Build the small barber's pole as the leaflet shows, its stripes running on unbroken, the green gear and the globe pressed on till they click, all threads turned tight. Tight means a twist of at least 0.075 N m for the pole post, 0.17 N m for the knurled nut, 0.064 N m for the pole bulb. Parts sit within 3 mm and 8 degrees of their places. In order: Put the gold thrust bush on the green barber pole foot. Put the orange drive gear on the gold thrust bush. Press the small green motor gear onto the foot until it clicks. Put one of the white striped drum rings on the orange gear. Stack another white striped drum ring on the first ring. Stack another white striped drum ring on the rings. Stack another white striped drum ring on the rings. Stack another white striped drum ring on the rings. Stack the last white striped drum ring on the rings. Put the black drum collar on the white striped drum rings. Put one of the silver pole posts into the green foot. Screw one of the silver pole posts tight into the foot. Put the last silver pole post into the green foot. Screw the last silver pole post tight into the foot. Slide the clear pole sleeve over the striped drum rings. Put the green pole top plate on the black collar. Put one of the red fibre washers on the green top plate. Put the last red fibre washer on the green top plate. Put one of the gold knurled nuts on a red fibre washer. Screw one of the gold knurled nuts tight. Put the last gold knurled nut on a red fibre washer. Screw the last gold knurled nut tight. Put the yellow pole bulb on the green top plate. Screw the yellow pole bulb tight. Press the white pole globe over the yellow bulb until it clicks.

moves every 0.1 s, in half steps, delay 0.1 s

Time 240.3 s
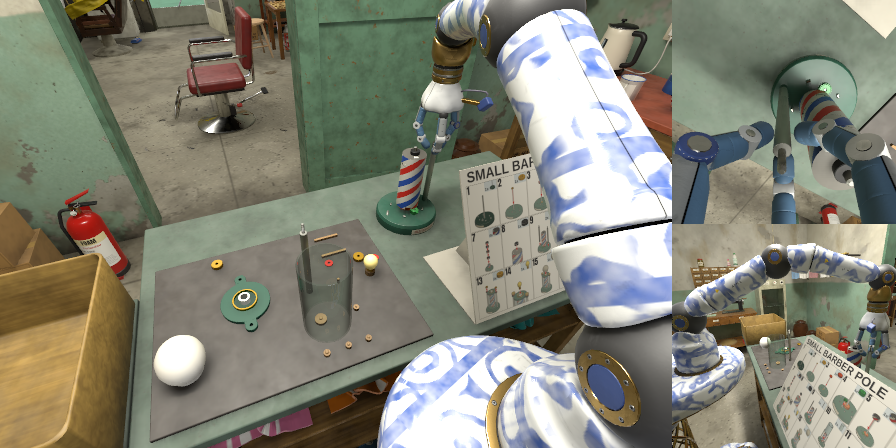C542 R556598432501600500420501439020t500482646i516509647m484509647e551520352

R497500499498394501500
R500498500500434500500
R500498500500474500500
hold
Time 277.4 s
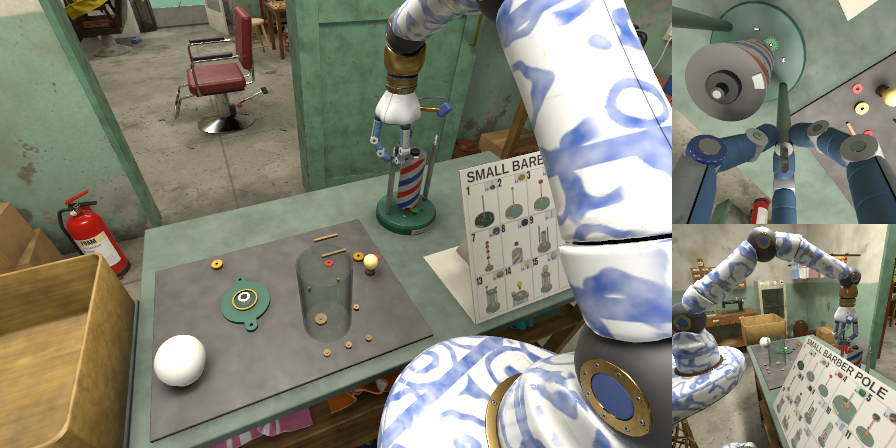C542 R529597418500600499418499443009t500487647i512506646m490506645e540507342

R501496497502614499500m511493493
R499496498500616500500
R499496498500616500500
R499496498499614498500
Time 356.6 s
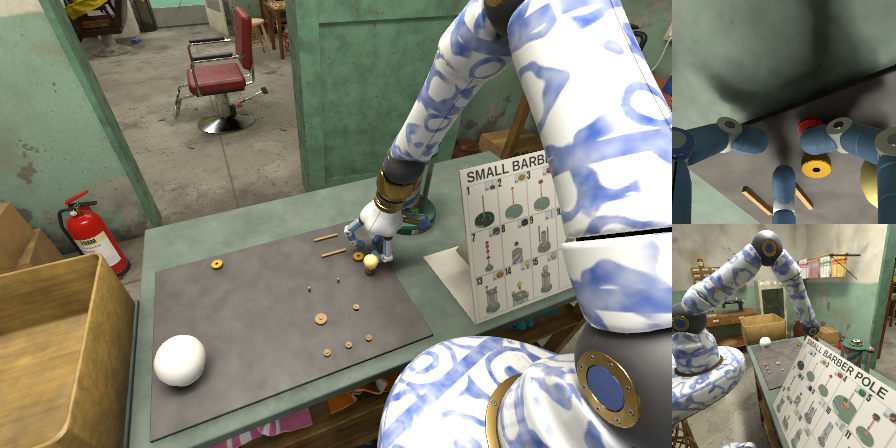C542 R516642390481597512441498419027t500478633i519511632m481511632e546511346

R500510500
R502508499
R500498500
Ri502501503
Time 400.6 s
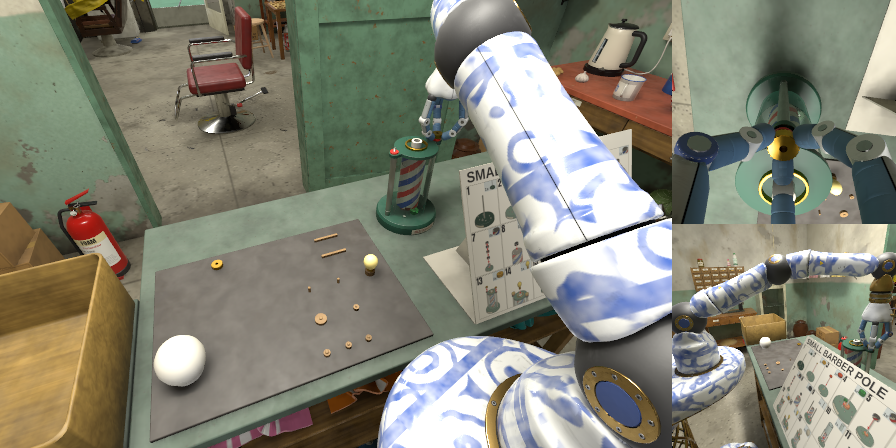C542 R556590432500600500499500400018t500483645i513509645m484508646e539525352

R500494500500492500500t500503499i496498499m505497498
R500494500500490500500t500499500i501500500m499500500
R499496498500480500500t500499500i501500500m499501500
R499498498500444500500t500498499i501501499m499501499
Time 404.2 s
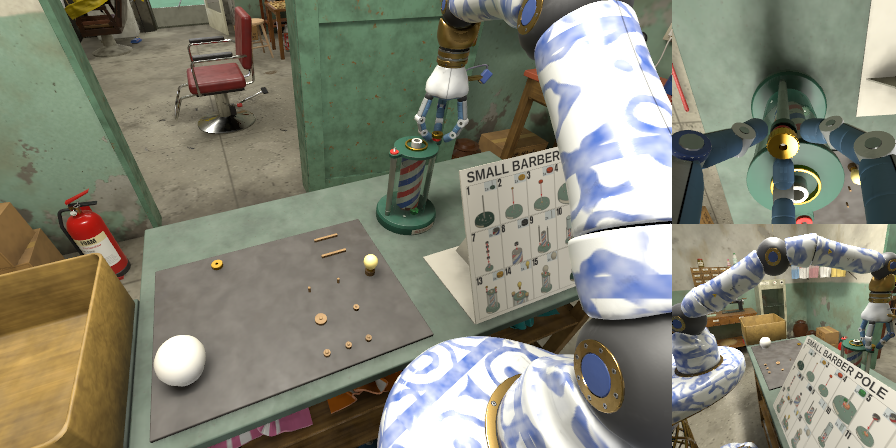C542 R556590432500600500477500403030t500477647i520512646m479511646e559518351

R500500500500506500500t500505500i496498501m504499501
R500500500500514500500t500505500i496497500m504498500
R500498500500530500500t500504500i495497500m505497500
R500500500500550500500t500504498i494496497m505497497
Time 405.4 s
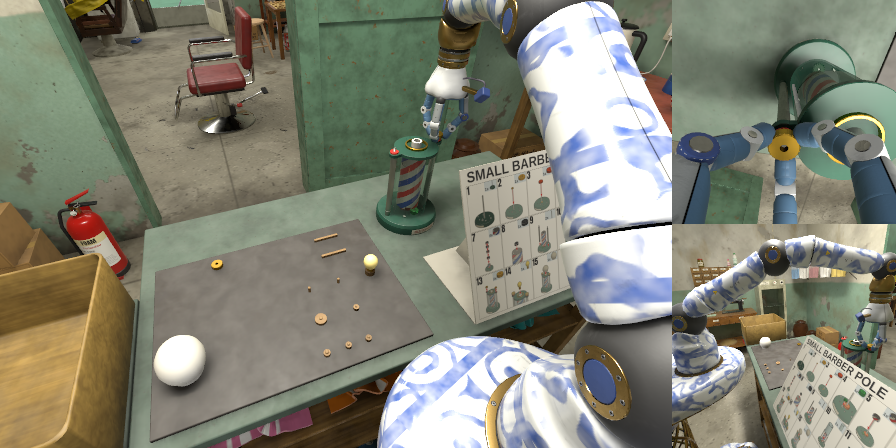C542 R556590432499600499402499519018t500483646i514509646m485510646e553518351

R502496499499612498500
R502496499499610498500
R502496499500612500500
R501496497502612499500
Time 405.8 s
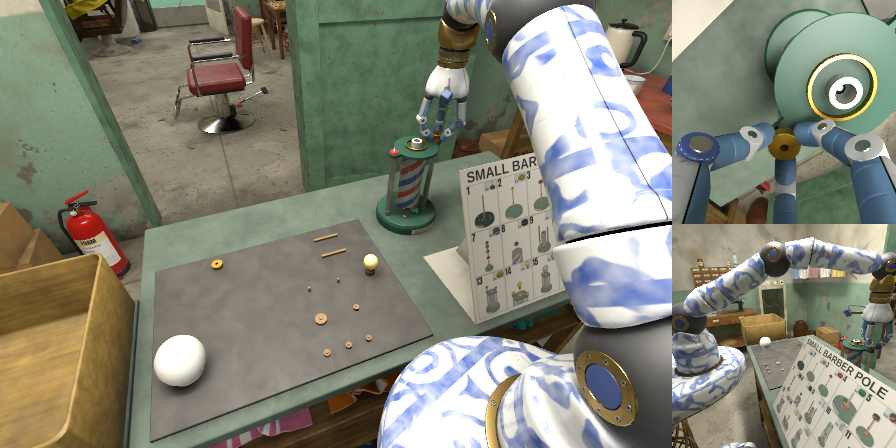C542 R556590432499600500447500585018t500483646i515508646m485510646e550519351

R502496499500610500500i482490489m516487490
R502496499500610500500
R502496499500612500500
R502496499499610498500
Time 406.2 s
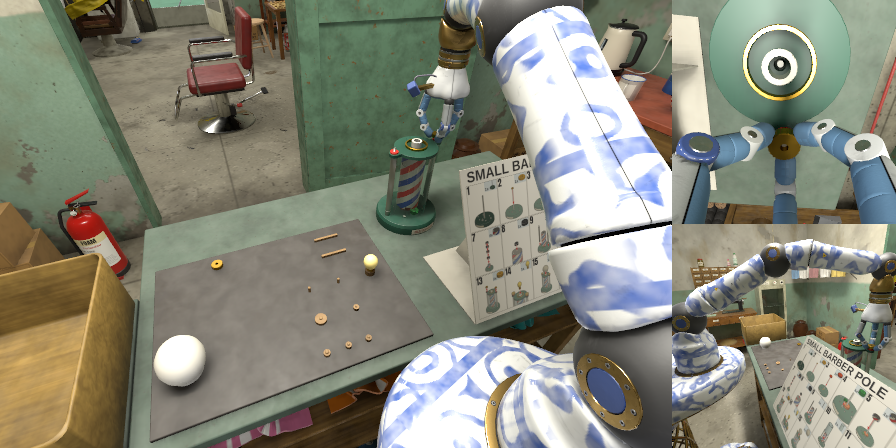C542 R556590432499600500527500596018t500483646i515508646m485510646e547519351

R502496499499612498500
R502496499502612499500
R502496499502612499500
R502496499500610500500
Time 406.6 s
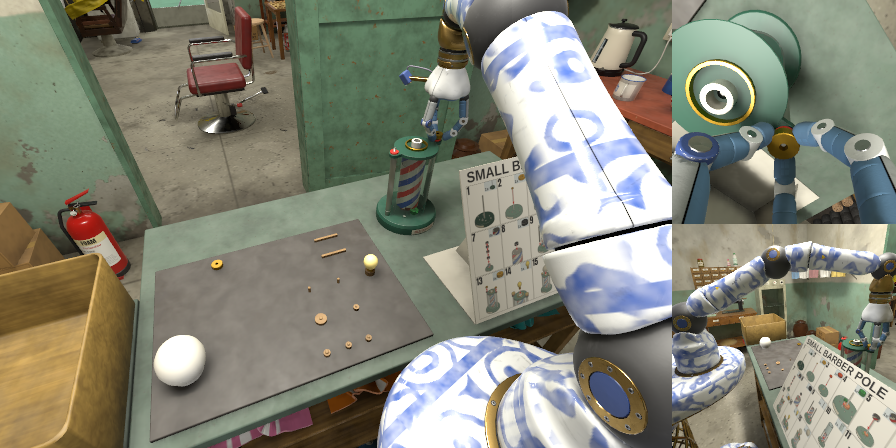C542 R556590432500600501589500545018t500483646i515508646m485509646e544521351

R502496499500612500500
R502494499500610500500i483490490m515487491e481510503
R502494499500610500500
R500496500500612500500
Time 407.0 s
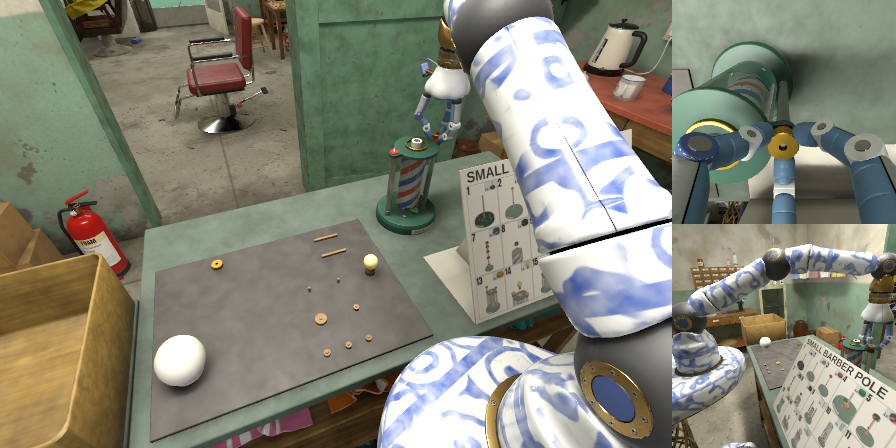C542 R556591432500600500594500465018t500482646i514508646m484509646e541523352

R500496500500612500500
R500494500499610498500
R500494500499610498500i485490490m517488489
R500496500502602499500
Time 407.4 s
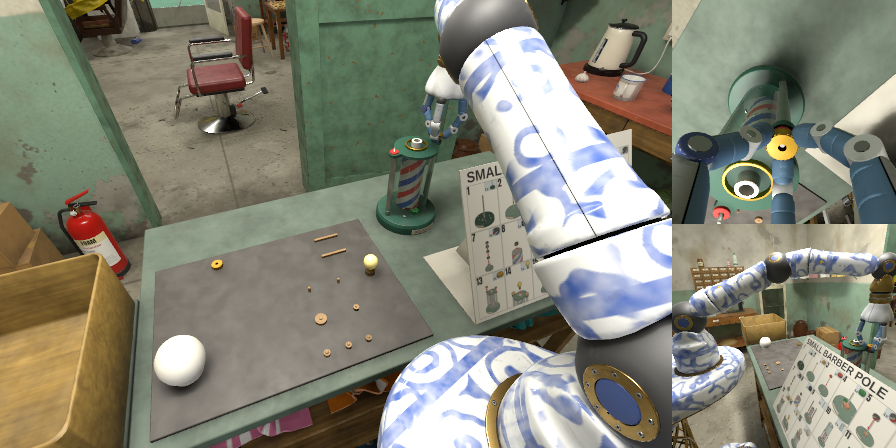C542 R556591432500600499536499407018t500483646i513508646m484508647e539525353

R502496499502564499500
R503494501500524500500
R501494502
hold
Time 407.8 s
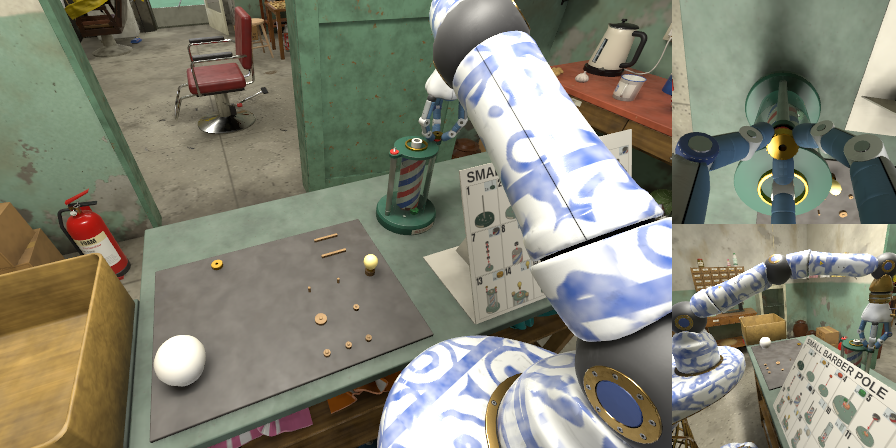C542 R556591432500600499498499400018t500483646i513509646m484509646e539526353

R500500500500500500500i485488490
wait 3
R500500500500500500500
hold
hold
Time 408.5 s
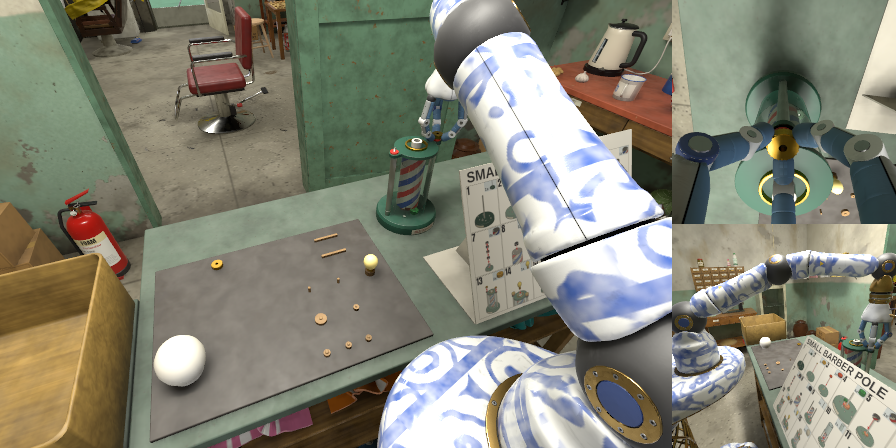C542 R556591432500600499497499400018t500483646i514508646m484508646e538526353

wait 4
Ri486488491
hold
R500498500500498500500t500508496i492493495m510493495
R500496500500494500500t500501500i499499500m501499500
R500494500502490499500t500499500i501501500m499500500
R500494500502488499500t500499500i501501500m499501500
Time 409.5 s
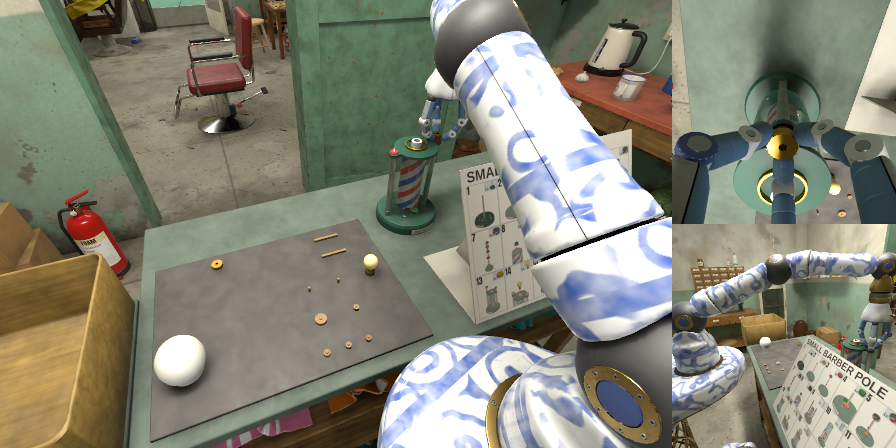C542 R556590432500600500501500400021t500481647i515509647m483509647e538525352

R500496500500468500500t500498499i502501499m499501499
R500500500500428500500t500498499m498501499
R500500500500398500500t500497500i503501500m497501500
R499500498500386500500t500498500i502501500m498501500
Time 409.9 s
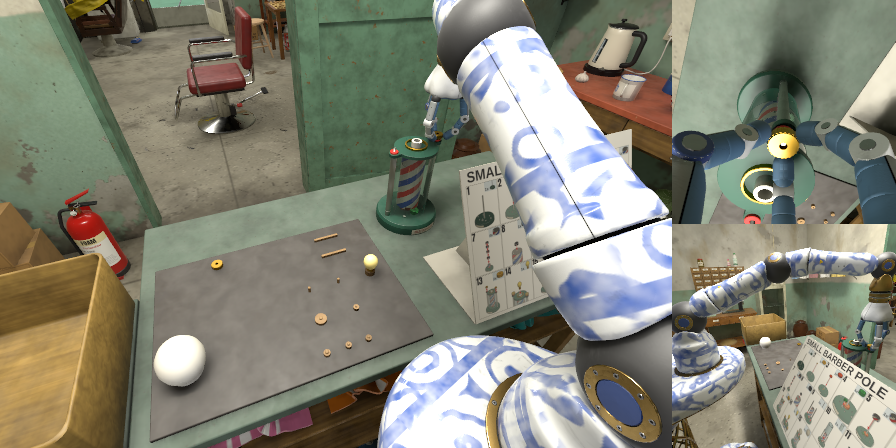C542 R556590432500600500547500412025t500479646i517510646m481510646e540523352

R500500500500386500500i503501500
R500500500500386500500t500499500i502501500m499501500
R502498499500386500500
R501500497500386500500
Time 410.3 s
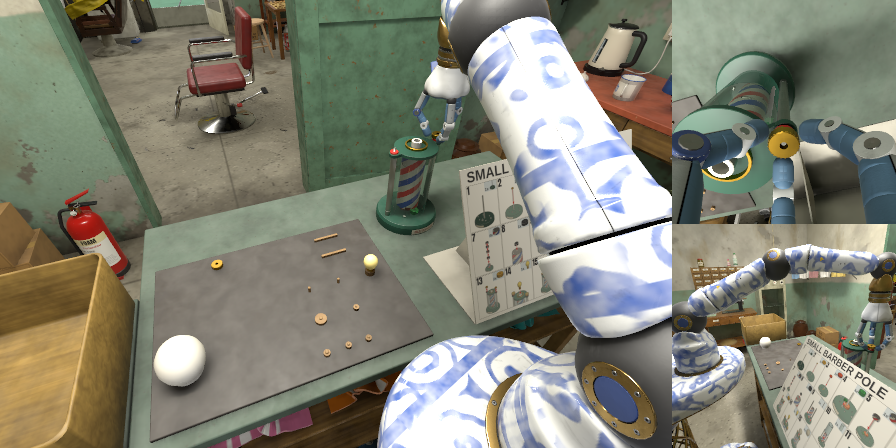C542 R556590432500600501598500478029t500477646i520511646m480511646e542521351

R499500498500386500500
R500500500500386500500e509496500
R500500500500384500500
R500500500498384501500
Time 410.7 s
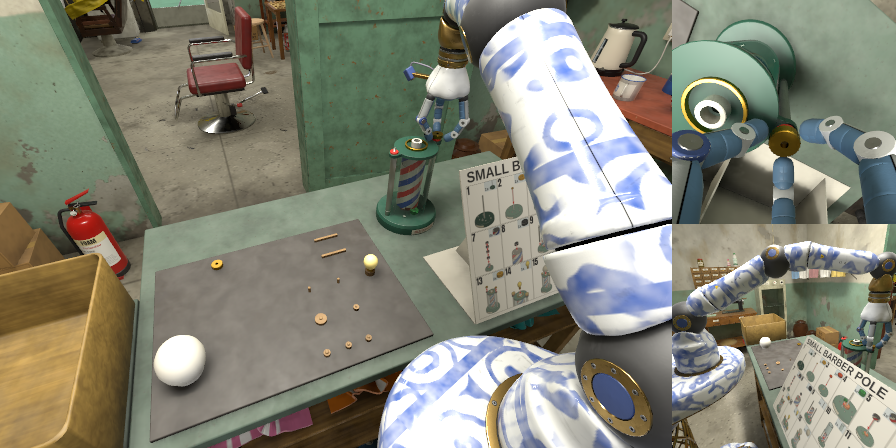C542 R556590432499600501581500559030t500477646i520511646m480511646e545519351

R502500499500386500500
R502500499500388500500
R499500498500386500500
R500500500500384500500
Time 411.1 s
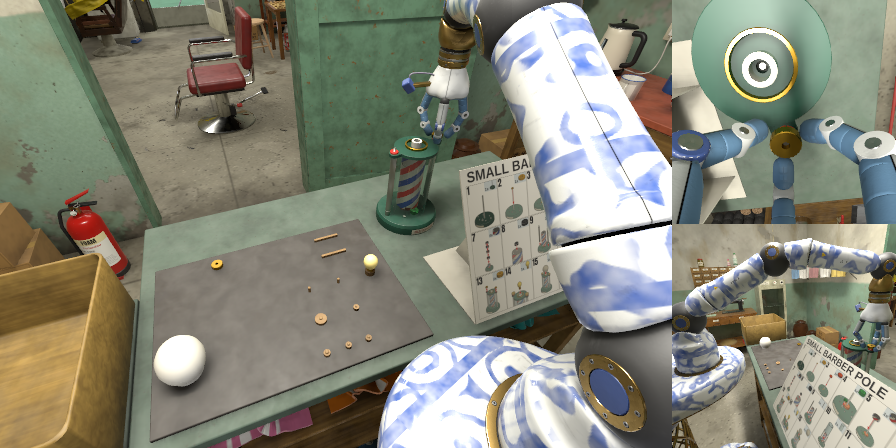C542 R556590432499600501509499600030t500477646i520511646m480511646e548518351

R502500499498386501500
R500500500498386501500
R500500500500386500500
R500498500500384500500
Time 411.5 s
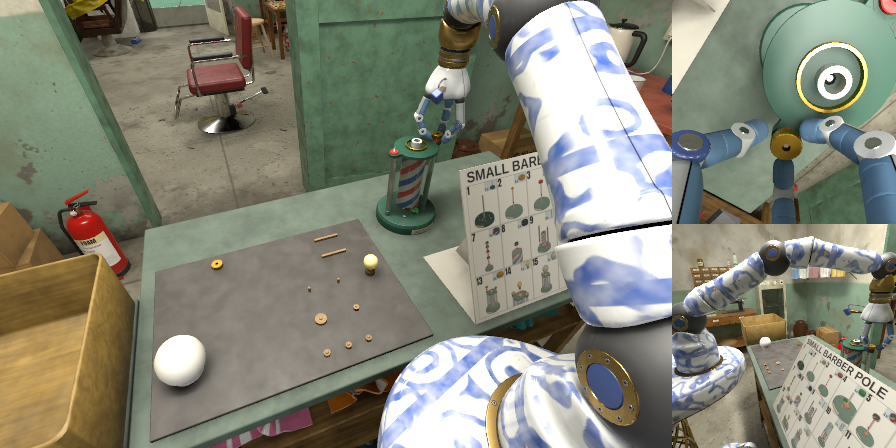C542 R556590432499600500430500572030t500477646i520511646m480511646e552518351

R500500500500386500500
R500500500500386500500
R500500500500384500500e507500501
R500498500500386500500
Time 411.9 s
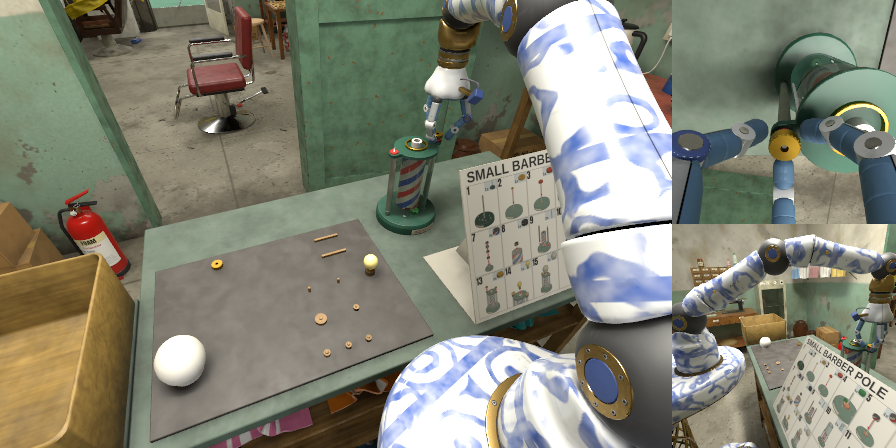C542 R557590432500600500400500494030t500477646i520511646m480511646e555518351

R498500501498386501500
R500500500498386501500
R500500500501386502500
R500500500501384502500
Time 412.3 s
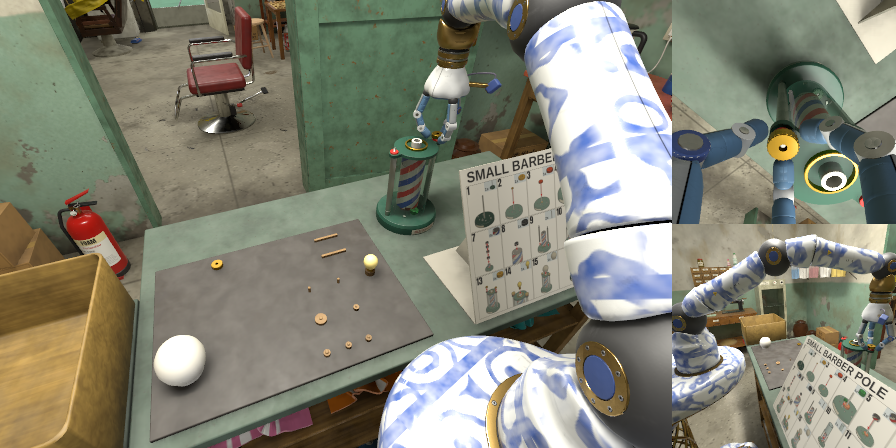C542 R556590432500600500439500421030t500477646i520511646m480511646e558518351

R500500500500408500500
R498500501500452500500
hold
R502500499500498500500
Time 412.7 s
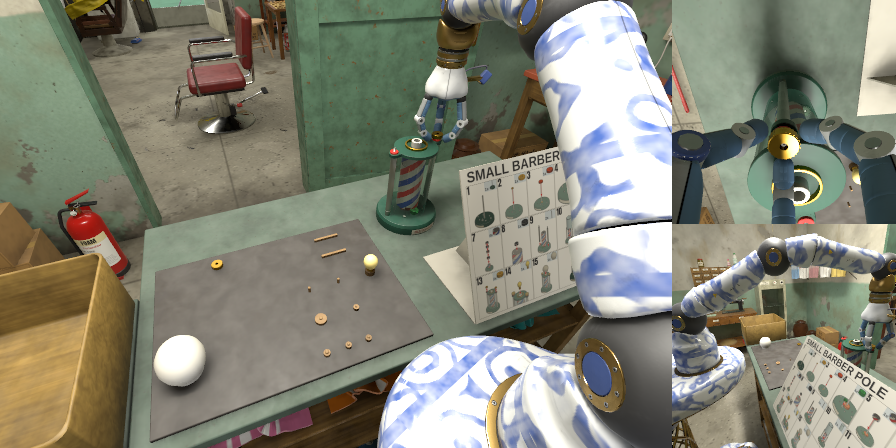C542 R556590432500600500477500403030t500477646i520511646m480511646e559518351

R502500499
hold
R500498500500504500500t500504500i497498500m504498500
R500500500500510500500
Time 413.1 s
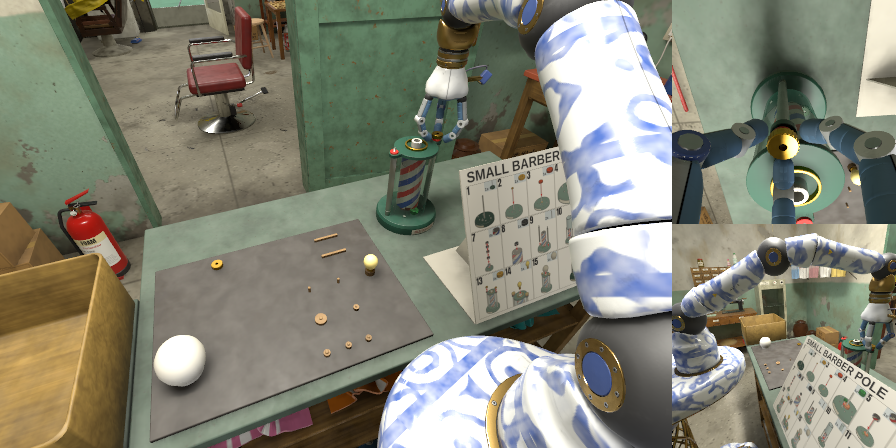C542 R556590432500600500476500403029t500478646i519511646m480511646e560518351

R500500500500520500500i497498500
R500500500500538500500t500504500i496498500m504498500
R499500498500560500500t500503499i496498498m505498498
R502500499500582500500t500507497i491495495m510495495
